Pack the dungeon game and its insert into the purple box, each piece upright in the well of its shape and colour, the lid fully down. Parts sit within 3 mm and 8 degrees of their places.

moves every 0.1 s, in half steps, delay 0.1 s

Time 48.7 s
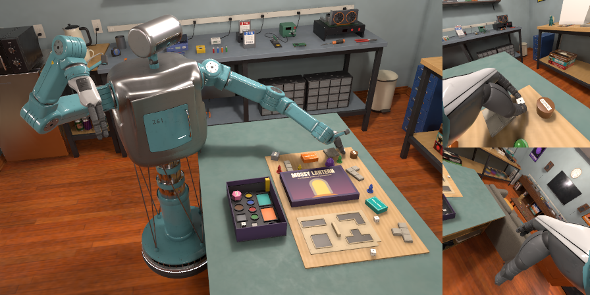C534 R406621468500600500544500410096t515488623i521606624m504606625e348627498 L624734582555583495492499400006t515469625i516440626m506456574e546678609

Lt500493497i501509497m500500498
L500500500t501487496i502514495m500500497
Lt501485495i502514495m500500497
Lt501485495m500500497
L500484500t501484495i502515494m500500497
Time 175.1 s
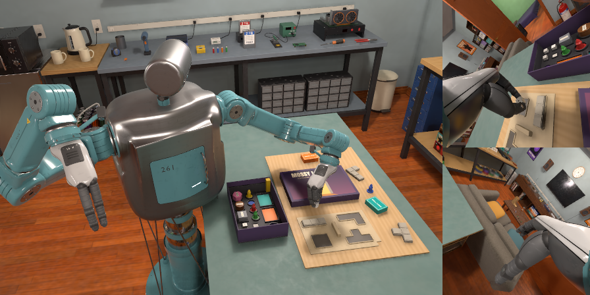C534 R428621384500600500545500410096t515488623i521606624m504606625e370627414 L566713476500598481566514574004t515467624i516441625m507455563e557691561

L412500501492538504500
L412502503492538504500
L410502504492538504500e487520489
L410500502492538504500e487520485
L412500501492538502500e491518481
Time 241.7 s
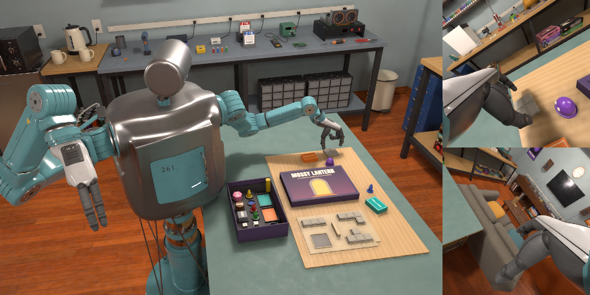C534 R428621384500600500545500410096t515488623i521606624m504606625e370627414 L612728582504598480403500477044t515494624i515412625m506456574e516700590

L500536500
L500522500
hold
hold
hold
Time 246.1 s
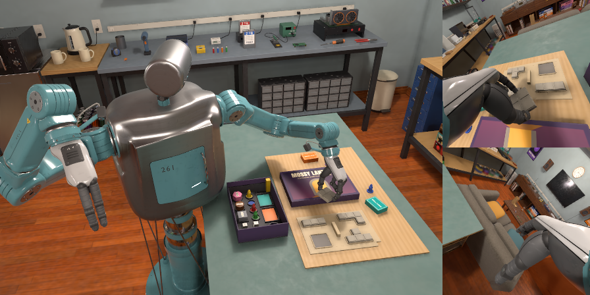C534 R428621384500600500545500410096t515488623i521606624m504606625e370627414 L583718491472596491444491582032t515486624i515422625m506455563e546694575

L466500398500538504500
L468498398500538504500
L470498398500538504500e536498400
L472500398498538502500
L472508412498532502500
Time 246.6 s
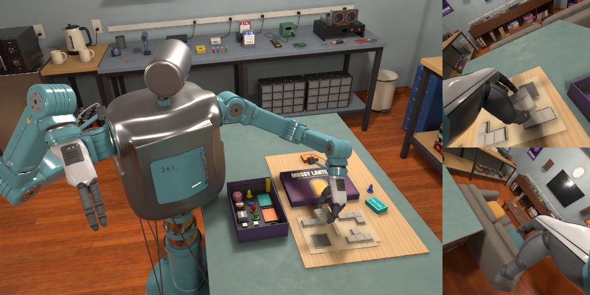C534 R428621384500600500545500410096t515488623i521606624m504606625e370627414 L575718465468595504476488596032t515486624i515422625m506455563e561688555

L480520441500522502500
L490522471
L497512488498504500500
L500504498
hold
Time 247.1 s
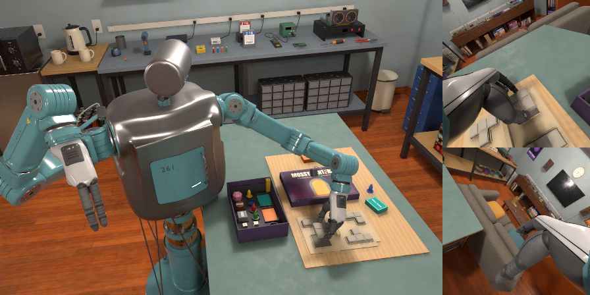C534 R428621384500600500545500410096t515488623i521606624m504606625e370627414 L571722454468594508490488599032t515486624i515422625m506455563e561691539

hold
L500518500498496498500
L498536502
L498540502
L500534500
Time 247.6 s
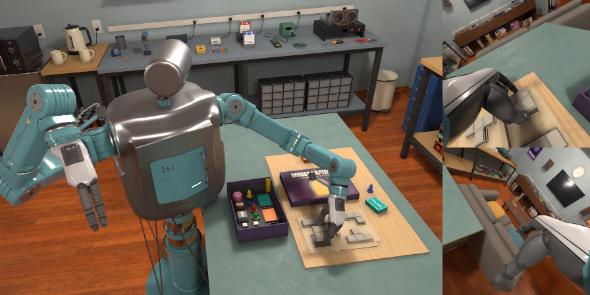C534 R428621384500600500545500411096t515488623i521606624m504606625e370627414 L571727454468595506488489599032t515486624i515422625m506455563e560693540

L500526500
L500516500
hold
L502502498
L506500498
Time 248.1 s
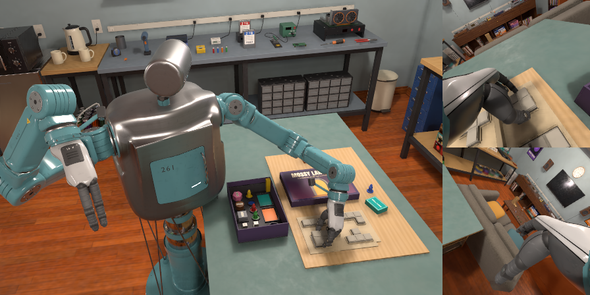C534 R428621384500600500545500410096t515488623i521606624m504606625e370627414 L571731454468595506488490599032t515486624i515422625m506455563e559694541

L506502496500498498500
L502504498496498492500
L496504502489500487500
L494504504485500483500
L494506504485500485500
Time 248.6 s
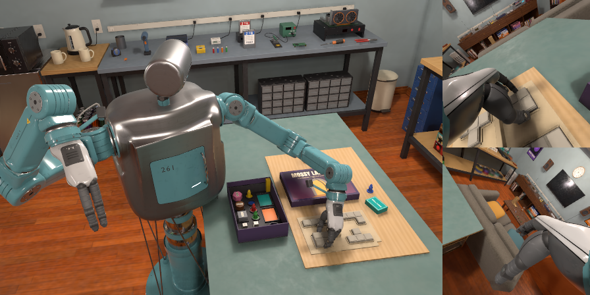C534 R428621384500600500545500410096t515488623i521606624m504606625e370627414 L572732454475597501487495599032t515486624i515422625m506455563e558695542

L496504502491500491500
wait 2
Lt500490499i501509499
Lt500497500i500503500
Lt500501500i500499500
Lt500501500i500499500
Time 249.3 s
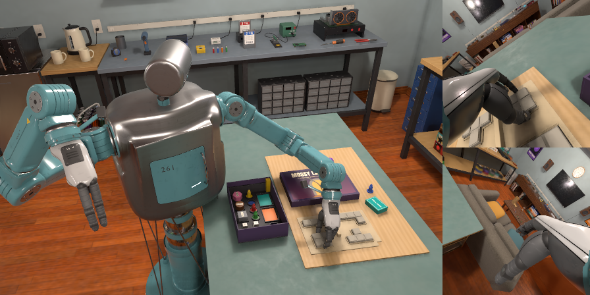C534 R428621384500600500545500410096t515488623i521606624m504606625e370627414 L571733454480598496487501599033t515487624i515421625m506455563e557696547

Lt500502500i500498500
Lt500502500i500498500
Lt500505500i500494500m500500502
Lt500506500i500492500m500501506
Li500494500m500502507
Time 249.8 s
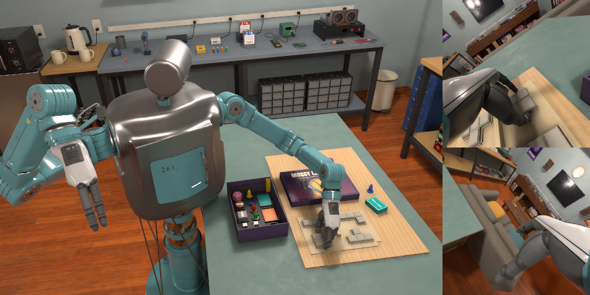C534 R428621384500600500545500410096t515488623i521606624m504606625e370627414 L571733454480598496487501599040t515491624i515416625m506456564e557696547

Lt500502500i500498500m500501507
Lm500500505
hold
hold
L502496500m500500501
L502488500
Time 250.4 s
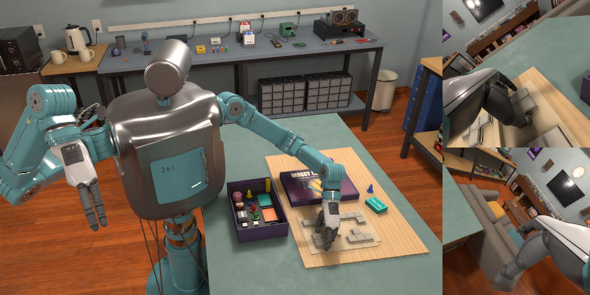C534 R428621384500600500545500410096t515488623i521606624m504606625e370627414 L571733454480598496487501599045t515494624i515412625m506457573e557696547

L500466500
L500442500
L502424506
L507420518
L519434543
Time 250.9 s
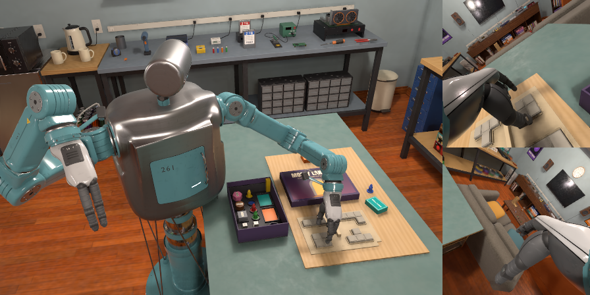C534 R428621384500600500545500410096t515488623i521606624m504606625e370627414 L571722454480598496487501599045t515494624i515412625m506457574e560692547

L528456566
L528474570
L524484557
L514492533
hold
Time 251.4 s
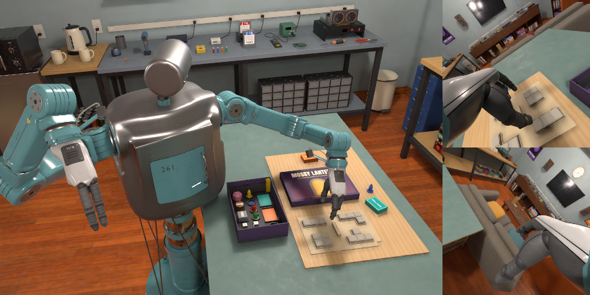C534 R428621384500600500545500411096t515488623i521606624m504606625e370627414 L577711469480598496487502599045t515494624i515412625m506457574e562685559

hold
hold
L528504504502500492500
L557508509503500484500
L581514513505500478500
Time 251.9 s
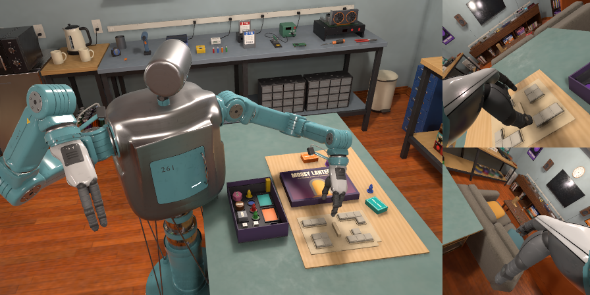C534 R428621384500600500545500410096t515488623i521606624m504606625e370627414 L580711470482598497487501599045t515494624i515412625m506457574e562684560

L587520517505498476500
L573534514505498480500
L553548509503500486500
L528558504
L512554501
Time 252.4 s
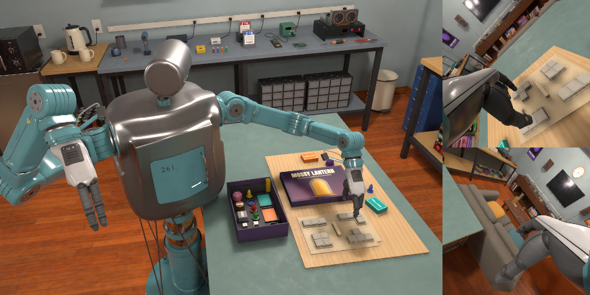C534 R428621384500600500545500410096t515488623i521606624m504606625e370627414 L599718474499600500487500599045t515494624i515412625m506457574e563682558

L502534500
L500512500
hold
hold
L500470500
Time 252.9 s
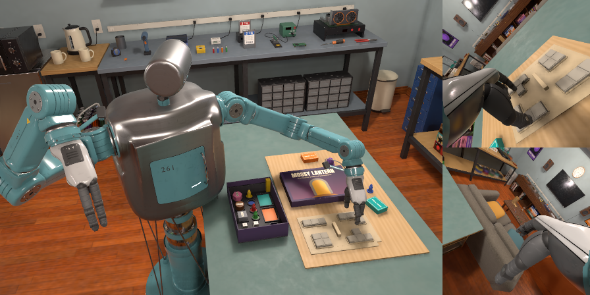C534 R428621384500600500545500410096t515488623i521606624m504606625e370627414 L601726474500600500487500599045t515494624i515412625m506457574e562685557

L494442504
L475434516498500508500
L450450531497498518500e492492535
L431472546497498524500e475514546
L417492557498500528500
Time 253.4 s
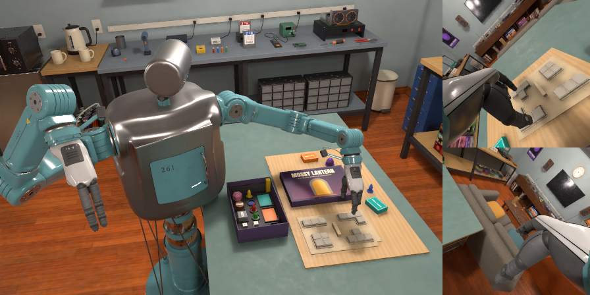C534 R428621384500600500545500411096t515488623i521606624m504606625e370627414 L596714477495600499486500599045t515494624i515412625m506457574e562682562

L412504562496500532500
L414510559496500532500
L429528547498500526500
L448544533499500518500
L469556520501500510500
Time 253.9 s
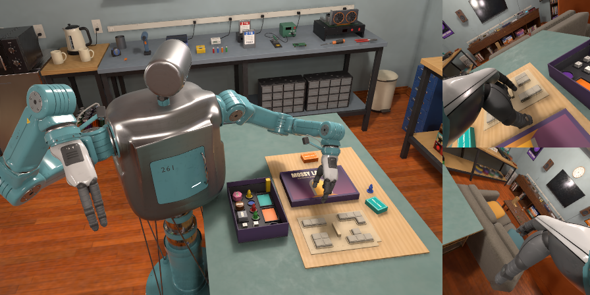C534 R428621384500600500545500411096t515488623i521606624m504606625e370627414 L574715491471596495486501599045t515494624i515412625m506457574e549691574

L487556509
L496536502
L500514500
hold
hold
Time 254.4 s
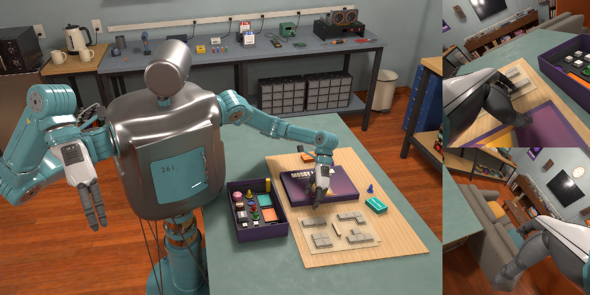C534 R428621384500600500545500410096t515488623i521606624m504606625e370627414 L569725494467594495486500599045t515494624i515412625m506457574e543696576

hold
L508474500t500506500i500494500
L522452499500498498500
L552456499502494492500
L582476499503490488500
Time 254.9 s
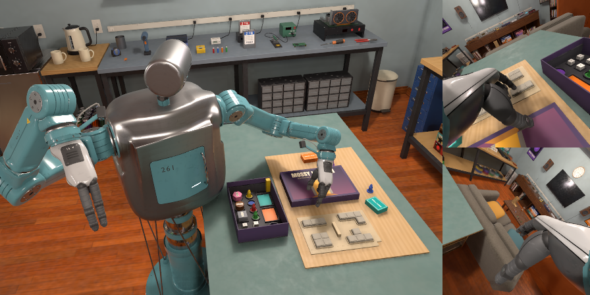C534 R428621384500600500545500410096t515488623i521606624m504606625e370627414 L573719494468595495485500599052t515499624i515407625m506457574e546694576

L598492498505488484500
L602498496505488484500
L602500498505488482500
L600500500503488482500
L602500498503488482500
